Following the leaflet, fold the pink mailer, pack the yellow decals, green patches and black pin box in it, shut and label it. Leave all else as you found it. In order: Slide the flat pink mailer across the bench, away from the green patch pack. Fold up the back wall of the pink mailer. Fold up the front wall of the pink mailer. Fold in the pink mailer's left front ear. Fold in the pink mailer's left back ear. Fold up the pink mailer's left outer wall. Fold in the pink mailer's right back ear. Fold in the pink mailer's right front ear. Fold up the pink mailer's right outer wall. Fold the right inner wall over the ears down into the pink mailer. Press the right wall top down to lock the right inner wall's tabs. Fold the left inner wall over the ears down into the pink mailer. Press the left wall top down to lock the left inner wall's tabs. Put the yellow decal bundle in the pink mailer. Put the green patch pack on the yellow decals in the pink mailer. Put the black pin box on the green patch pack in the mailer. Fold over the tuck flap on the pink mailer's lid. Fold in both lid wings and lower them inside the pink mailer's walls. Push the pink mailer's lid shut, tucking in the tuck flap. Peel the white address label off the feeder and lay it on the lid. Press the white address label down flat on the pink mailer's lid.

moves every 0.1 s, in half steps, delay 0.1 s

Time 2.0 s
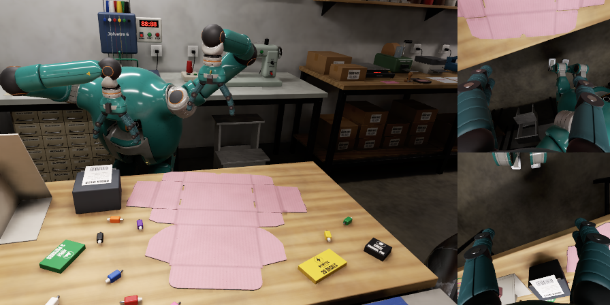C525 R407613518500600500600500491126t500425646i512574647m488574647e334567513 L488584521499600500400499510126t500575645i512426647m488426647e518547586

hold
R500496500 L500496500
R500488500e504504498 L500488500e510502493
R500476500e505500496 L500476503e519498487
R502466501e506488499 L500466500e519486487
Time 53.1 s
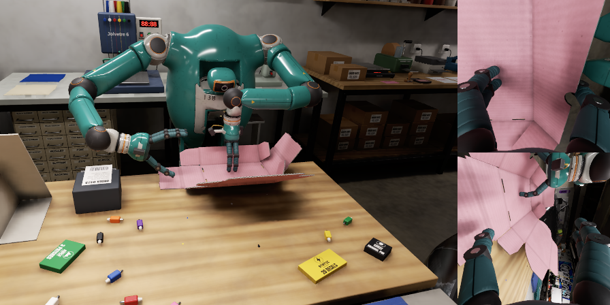C525 R465611486594526522525403506126t500425645i512574646m488574647e375579537 L507633526499600503482497598109t500564646i512438647m488438646e578574548

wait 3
R501500496 Li500497500m500497500
R500500494
hold
hold
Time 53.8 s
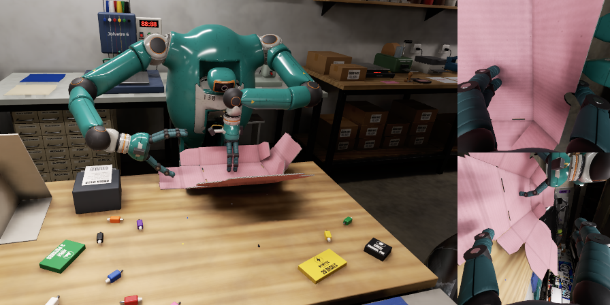C525 R465611486594526522525403506126t500425645i512574646m488574647e375579537 L507633526499600503482497598109t500564646i512438647m488438647e578574548

hold
R508504486494512500500e494510513 Li500497499
R515506475487526501500e489520526
R516508469485532500500 Lm500497500
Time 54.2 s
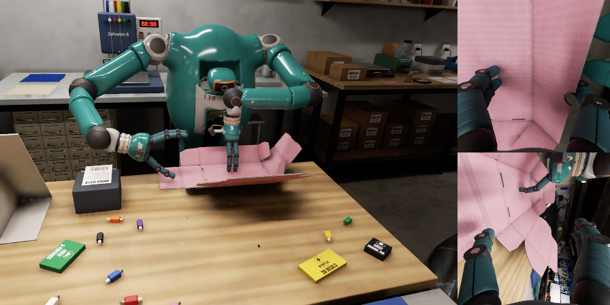C525 R466611484595527516526404508126t500425645i512574646m488574647e374580538 L507633526499600503482497598109t500564646i512437647m488438647e578574548

R515508467484534500500 Li500499500m500496500
R516508465484534500500 Li500501500
R516508465484532500500
R518510455485530500500 Li500502500
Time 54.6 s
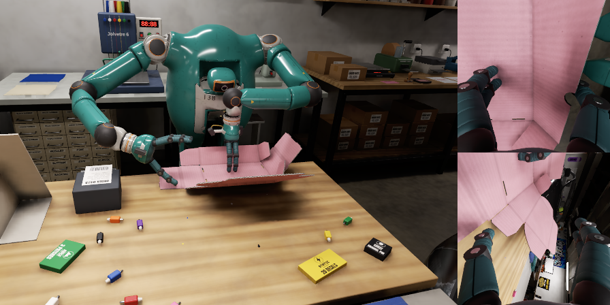C525 R469613477596527489528405512126t500425645i512574646m488574647e372584543 L507633526500600503482497598110t500564646i512436646m488438647e578574548

R523512446487526501500
R529514444492516500500
R536512450e536510464 Lm500495499
R549510480
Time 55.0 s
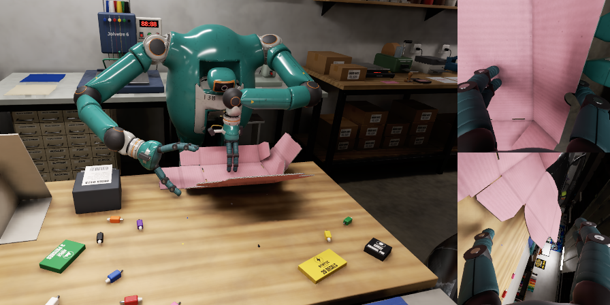C525 R474615466593525473530406515126t500425645i512574646m488574647e376588542 L507633526500600503482497598109t500564646i512437646m488438647e578574548

R557506513
R537502539 Lm500495500
R511500551 Li500500501
R495498559
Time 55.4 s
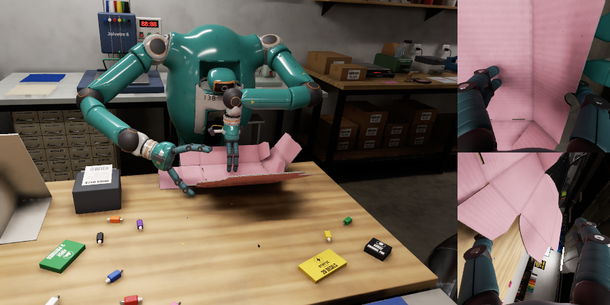C525 R483616470593525472530406515126t500425645i512574646m488574647e379589539 L507633526500600503482497598110t500564646i512437646m488438646e578574548

R493488558
R502476554e466460512
R516468548e474450495
R531470539e489450478
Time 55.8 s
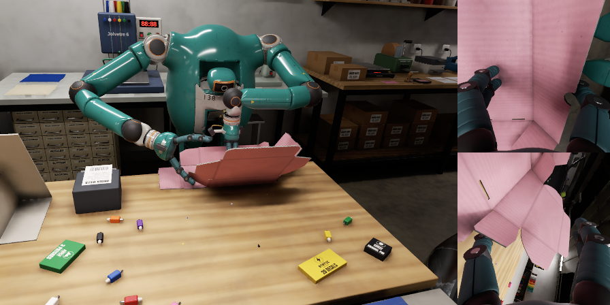C525 R483612482593526472531406515126t500425645i512574646m488574647e372584543 L507633526499600503482497598110t500564646i512437647m488437647e578574548

R544476530e503452464 Lm500495499
R546484521e514458456
R536492512e516468465 L502516499
R498498501t500502501e497498503 Lm500498500
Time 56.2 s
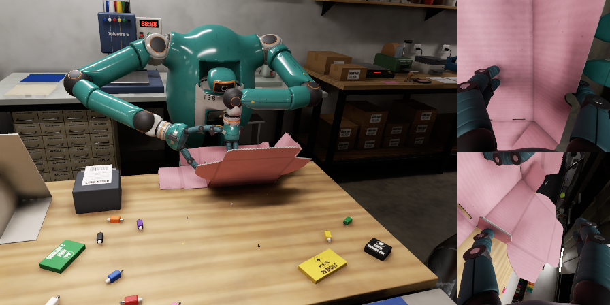C525 R492607489593526472531406515126t500424645i512574646m488574647e372573536 L507633526499600503482497598111t500564646i512438646m488434646e578574548

R458500493e476526545 Lm500503501
R429508502504494501500t500502501e463544571 Li500498501
R421510518508486500500
R427514543513478499500 Lm500504500
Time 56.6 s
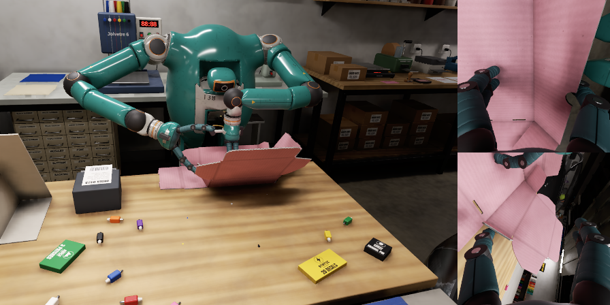C525 R484607489593526474531406515126t500425646i512574646m488574647e368576543 L507633526499600503483497598111t500564646i512438646m488434646e578574549

R438512560515470498500t500499500
R444516572517466498500e478498542 Lm500504500
R445516574516466500500e479488532
R446516572516466500500e483486526
